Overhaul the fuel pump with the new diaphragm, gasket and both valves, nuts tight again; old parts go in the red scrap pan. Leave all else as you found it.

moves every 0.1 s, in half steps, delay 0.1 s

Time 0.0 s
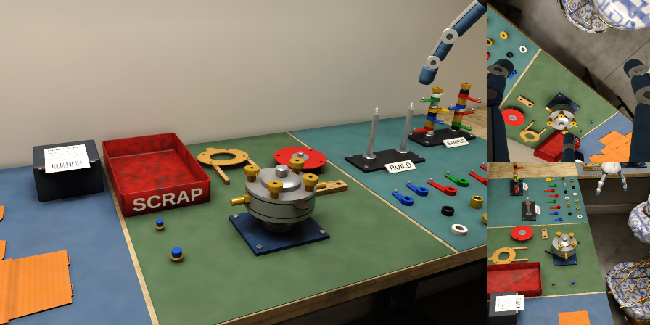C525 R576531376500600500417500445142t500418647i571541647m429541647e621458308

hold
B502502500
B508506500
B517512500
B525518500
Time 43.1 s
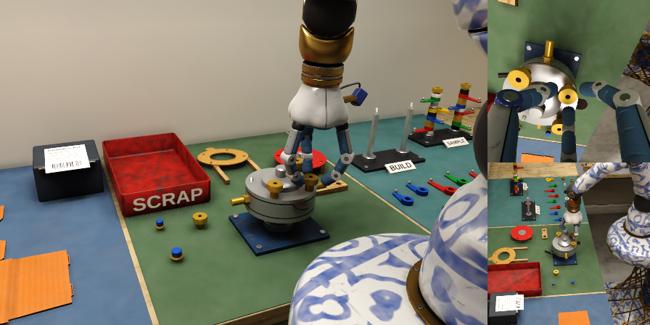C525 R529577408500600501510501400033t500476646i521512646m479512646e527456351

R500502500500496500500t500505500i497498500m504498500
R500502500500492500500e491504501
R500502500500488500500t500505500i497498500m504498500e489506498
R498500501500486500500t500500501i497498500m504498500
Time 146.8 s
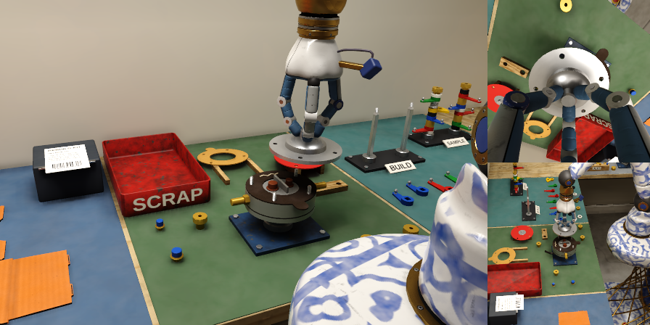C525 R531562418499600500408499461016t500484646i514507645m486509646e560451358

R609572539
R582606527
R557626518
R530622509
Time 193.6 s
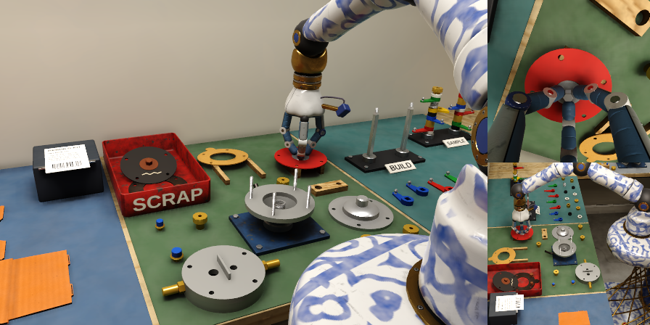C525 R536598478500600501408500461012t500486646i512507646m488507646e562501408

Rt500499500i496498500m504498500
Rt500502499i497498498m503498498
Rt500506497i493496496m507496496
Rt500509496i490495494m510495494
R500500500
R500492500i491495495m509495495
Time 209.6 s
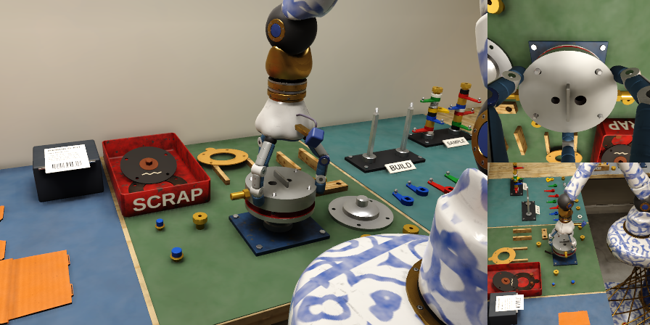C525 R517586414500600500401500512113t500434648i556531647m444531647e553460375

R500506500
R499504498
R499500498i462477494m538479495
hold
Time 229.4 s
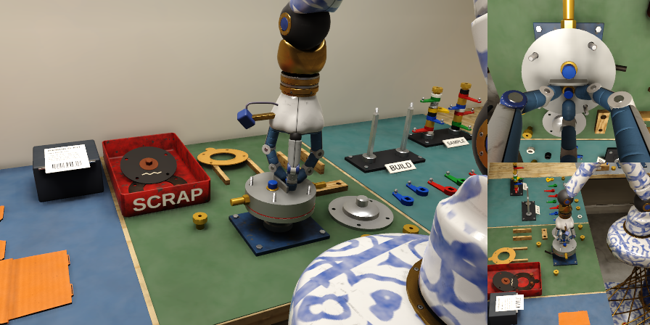C525 R523583416500600500512500599017t500480646i516510646m490506644e547457369

R500464500t500501501i500500501m498501501
R500462500m496502502
R499476498t500502500m495503502
R500492500i499499500
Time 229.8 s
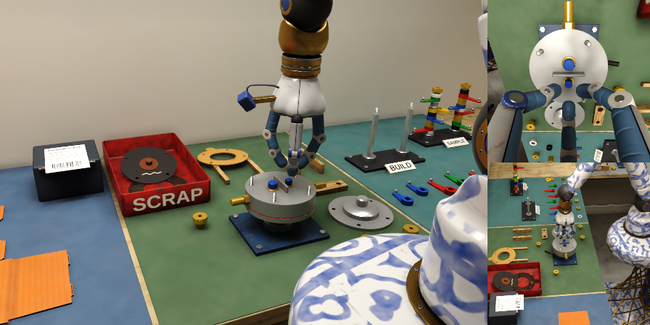C525 R522576416500600501512499599019t500481647i517510647m487507645e548455365

hold
hold
R500496500t500503500i498499500m502499500
R498490504500502500500t500502499i497498499m502499499
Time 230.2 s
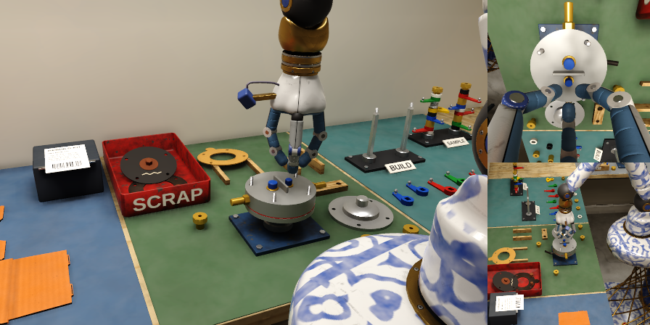C525 R523575416500600500512500599020t500482646i516509647m485509646e549454364

R489484524500510500500t500507497i491495496m509495496
R478482548501522502500t500501500i499500500m501500500
R465494578504534502500t500505498i494497497m506497497
R455508603504546502500t500498502i502501502m497501502
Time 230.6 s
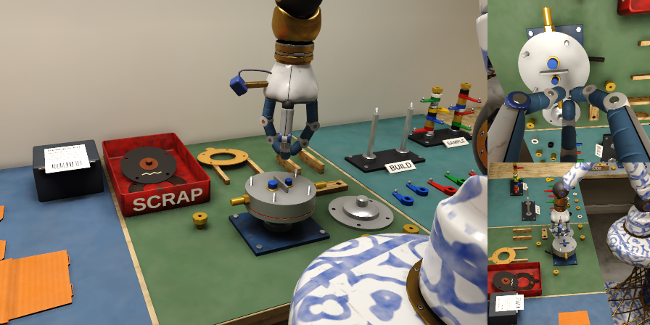C525 R518572426499600502527499596010t500486645i511507645m490506645e546457369

R450522614505560504500t500501500i498498499m502499500
R450528617506572506500t500506497i491495495m508495496
R448532615507578507500t500501500i499500500m500500501
R450538614508582509500t500504499i495497498m504497498
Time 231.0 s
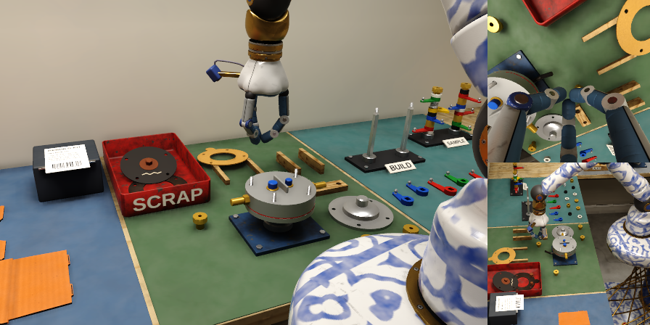C525 R507578450498600505570498571001t500490644i507504643m493504643e535471384

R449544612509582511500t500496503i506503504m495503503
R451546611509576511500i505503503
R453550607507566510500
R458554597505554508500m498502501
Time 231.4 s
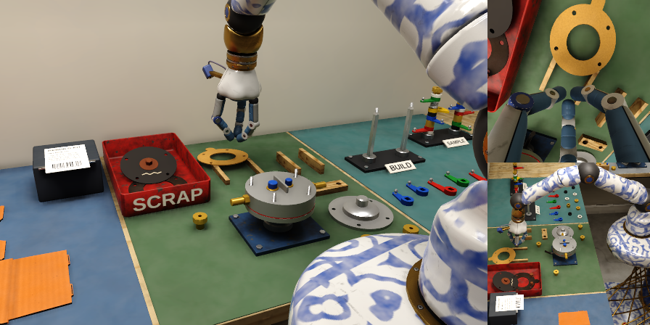C525 R498586471496599510596501528009t500487646i511506646m489506646e527487393

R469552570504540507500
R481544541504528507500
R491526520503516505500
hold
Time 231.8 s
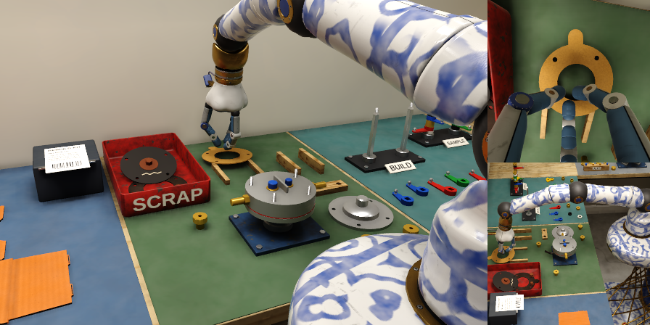C525 R491597484494599513600506501012t500486647i512507647m488507646e524513403

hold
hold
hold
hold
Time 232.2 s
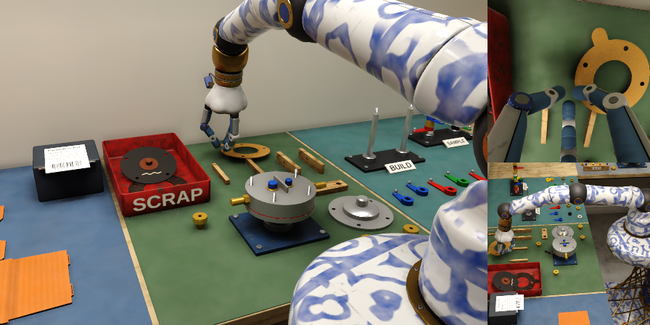C525 R491597484494599513600506500012t500486647i512507647m488507646e524513403

R522500500497478495500t500497500i503502500m497501500
R542500499495454492500t500491500i508504500m492504500
R555500500491432489500t500486500i512507500m488507500
R557502499490422488500t500483500i515509500m485509500
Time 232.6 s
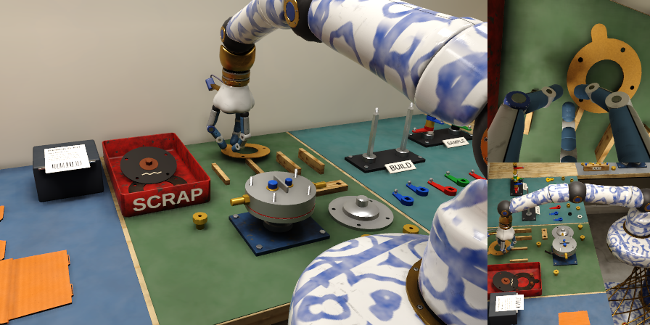C525 R499597484496600508595501531026t500478647i518510647m482510646e528514405

R547518498491438489500t500487500i512507500m488507500
R532530498494462494500
R516530499496482498500
R506524498
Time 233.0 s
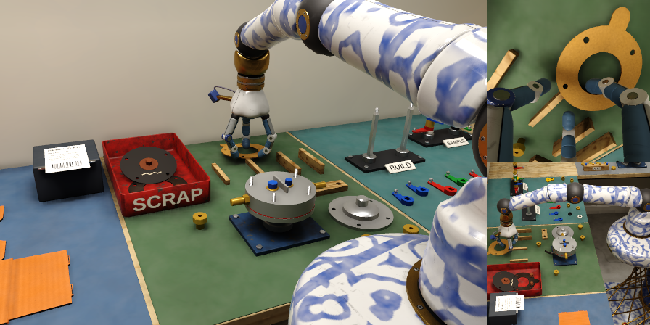C525 R506601484500600503581499559052t500466647i529517647m471517646e531518407

R500514500
hold
hold
hold
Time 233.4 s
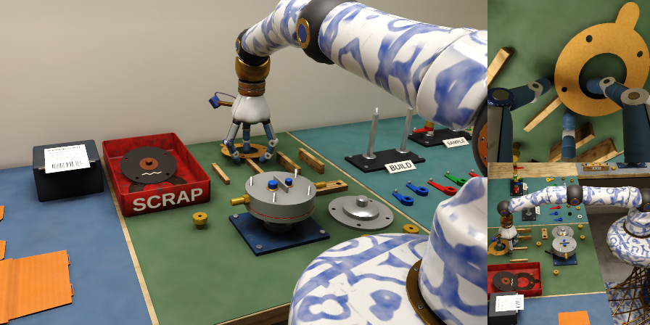C525 R506604484500600502580499560053t500465647i530517647m470517646e531521407

Rt500506500i495497500m504498500
Rt500511500i490494500m509495500
Rt500503499i496498499m503498499
Rt500504499i495497499m505497499
Rt500504500i497498500m502499500
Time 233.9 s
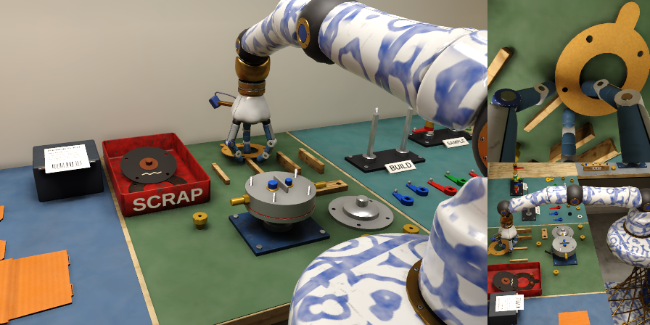C525 R506604484500600502580499560039t500472646i523514646m476514646e531521407

Rt500504501
Ri501500501m503499501
Rt500502499i497498499m502499500
Rt500503498i496498498m503498499
Rt500505498i493496497m504498498
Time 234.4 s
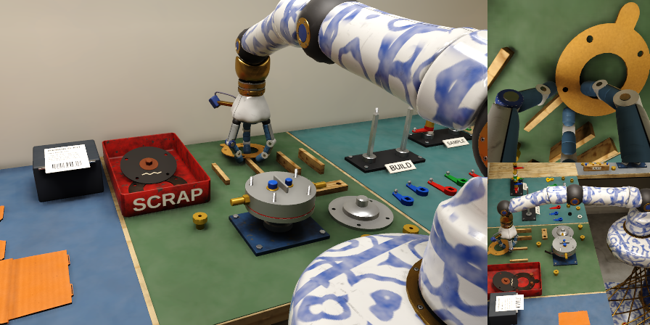C525 R506604484500600502580499560035t500475647i522513647m478513647e531521407

Ri494496498
hold
Ri495497499m503499499
hold
R500496500
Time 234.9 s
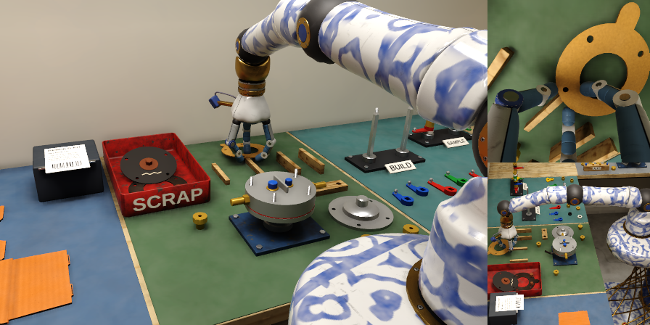C525 R506604484500600502580499560033t500476646i522513647m479512646e531521407

R500492500
R502486499
R501480497
R500474488501498502500i494496497
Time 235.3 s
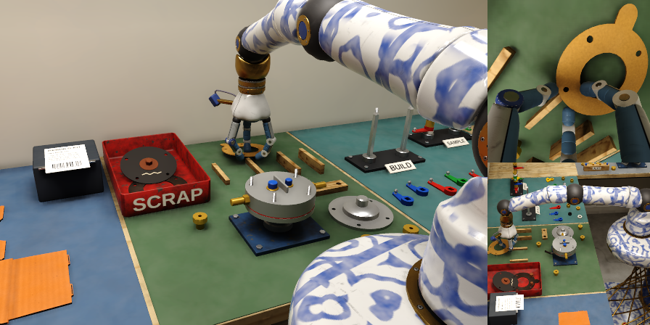C525 R506601484500600502580499560032t500477646i521513647m479512646e531518407

R496470469503496501500
R496474450506492501500i497498499m502499500
R494486437506490501500e500400464
R494496432506490501500
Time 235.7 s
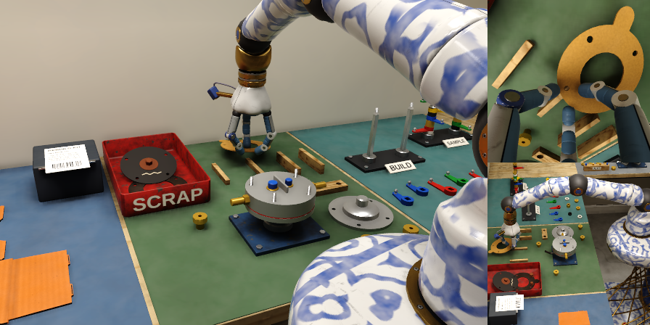C525 R506596476498600506577498563028t500479646i519512646m481511645e530498401

R495500429507490500500
R495500429507490500500t500501500m501500500
R495500429506492501500i498498499
R497512440503494501500t500500501i499499499m500501500
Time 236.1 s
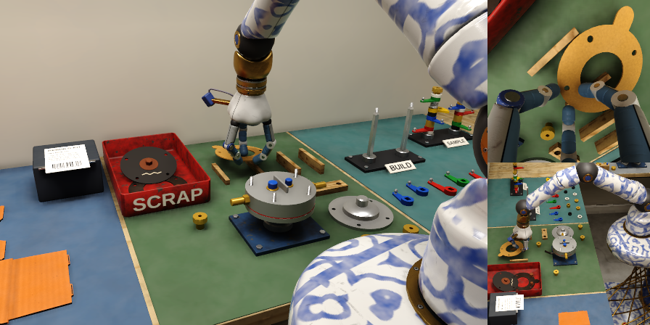C525 R504596461497599511573494569028t500479646i519512646m481511646e530483392

R497532459502496499500m499501500
R497538478500498500500
R499530491t500500499i499499500
R502516499
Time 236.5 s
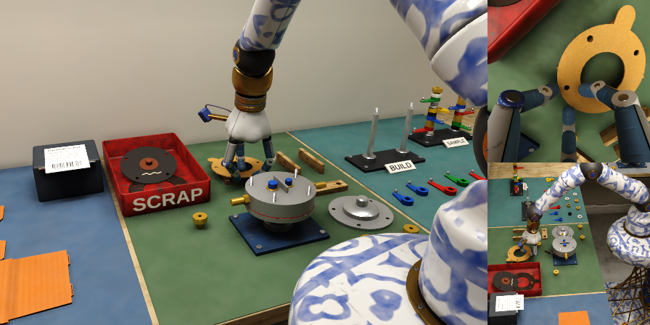C525 R503601454496599513571493570029t500478647i520512646m480512646e528483391

R502508499
Rt500501500i498499500m501499500
Rt500502500i497499500m502499500
Rm503499499
R500506500t500501500i498499500m501500500
R500504500t500499500i500499500m499501500
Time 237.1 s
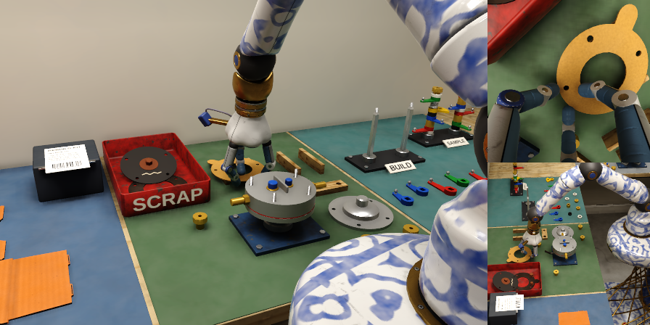C525 R503602454496599513571494570030t500477646i520511646m480511646e528483391

R500502500t500498500i501500500m498501500
Rt500498500i502501500m498501500
R500500500t500497500i503501500m497502500
R500498500t500497499i504502500m497502500
R500494500t500493500i508504501m495503500
R500490500i506504501
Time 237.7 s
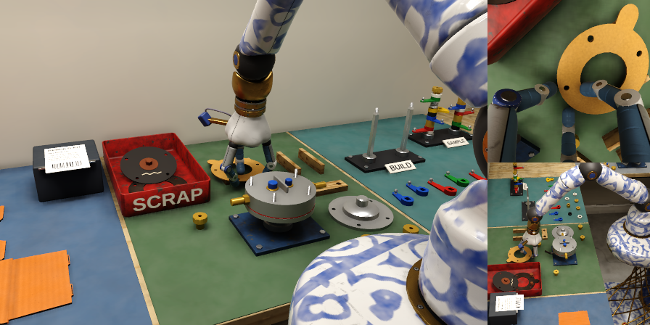C525 R503602454496599513571494570038t500473646i524513646m476513646e528483391

R502484499m496502501
R500476500
R500474500t500499500
R500474500
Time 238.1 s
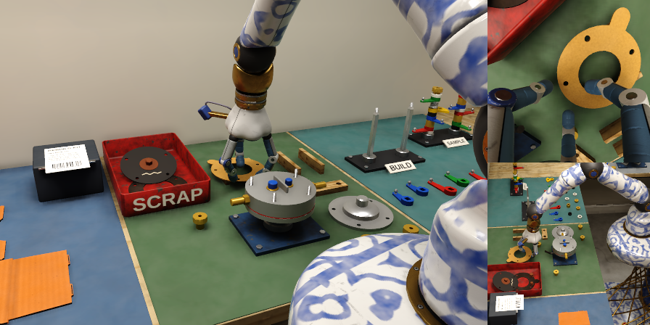C525 R503598454496599513571494570047t500469646i527516646m473515647e529481390

R500480500
R500490500
hold
hold
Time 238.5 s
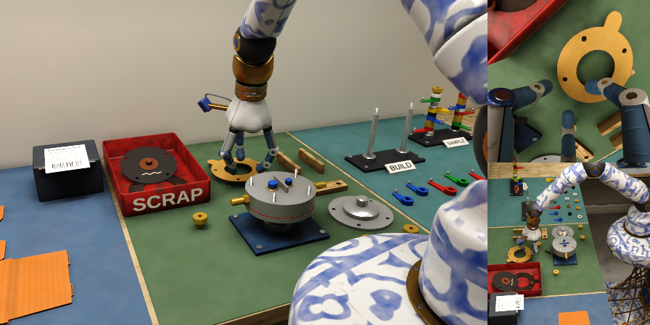C525 R503595454496599512571494570047t500468646i527516646m472515647e530479389

R498500508499502498500t500497500i503502500m497502500
R497500517497506499500t500491500i508504500m492505500
R494500523496512501500t500486500i512507500m488507500
R493498526493516500500t500483500i515508500m485509500
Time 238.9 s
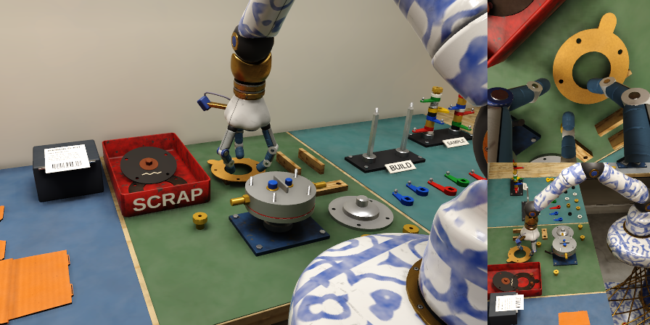C525 R503595457497599511574495567063t500460646i534519646m466519647e529482390

R493498526490518499500t500483500i516509500m484509500
R494498528490518499500t500482500i516510500m484510500
R496500527492518498500t500482500i516510500m484510500
R495500525493518497500t500482500i516510500m484510499
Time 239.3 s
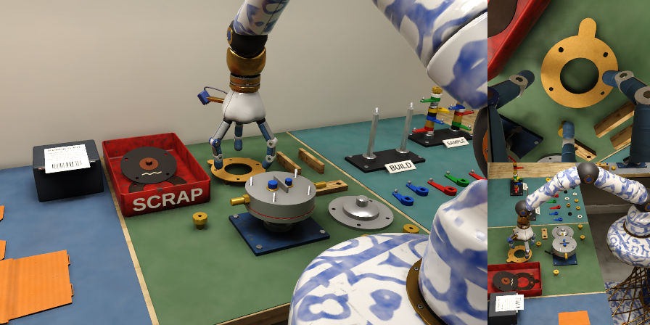C525 R502595462499600504582499558101t500441647i550529647m450529647e527488394

R494500523494514499500t500487500i513507500m488507499
R494500520497508499500
R497498514t500497500
hold
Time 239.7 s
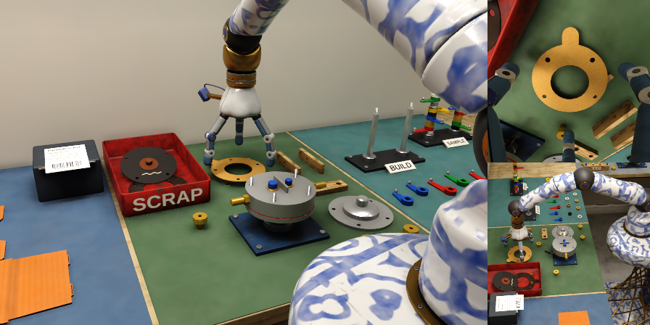C525 R500595467500600501586499551134t500425647i566538647m436537646e526495398

R500500500500500500500
R502500499m499500500
R502502499
R500512500
R500526500
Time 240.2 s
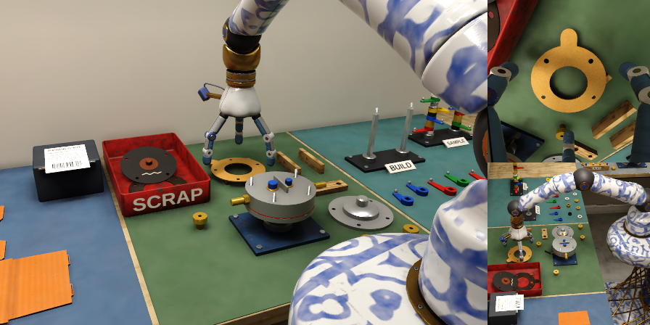C525 R500595467500600501586499551135t500424647i566538647m435538646e526495398

R500532500
R500532500
R500528500
R502522499
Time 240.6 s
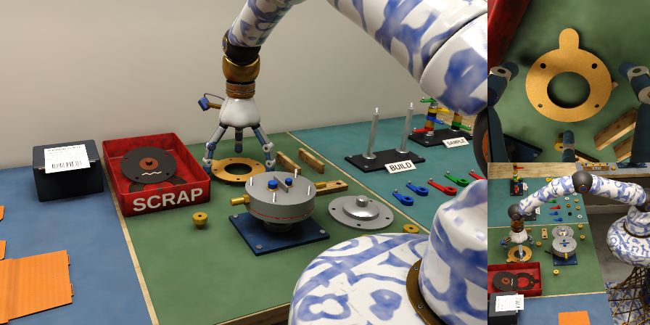C525 R500602466500600501586499551135t500424647i566538647m435538646e525500399

R500510500
R500502500
hold
hold
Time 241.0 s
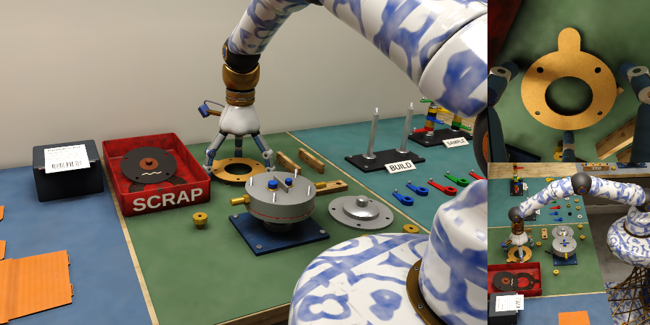C525 R500604467500600501586499551135t500424647i566538647m435538646e525501400

Rt500506500i495498500m506497500
Rt500511500i491495500m510494500
Rt500511500i490494500m510495500
Rt500500501i498499500m503499501
Rt500499501i498499501m503499501
